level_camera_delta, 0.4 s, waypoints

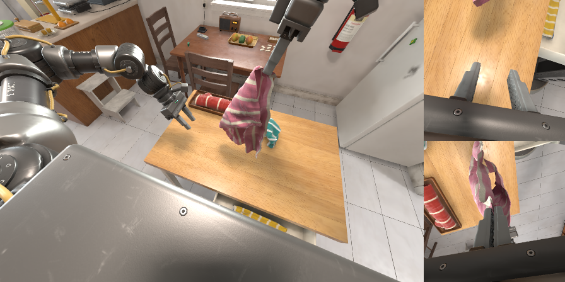R 135 187 323, -22 97 -6, -35 -14 -92, 2. L -94 467 392, 54 82 -21, -30 -5 -95, 41. Base. Camera 1520, 0 84 54, 100 0 0

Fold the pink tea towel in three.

R500500500500500500499 L500500500500500500500 B500500500
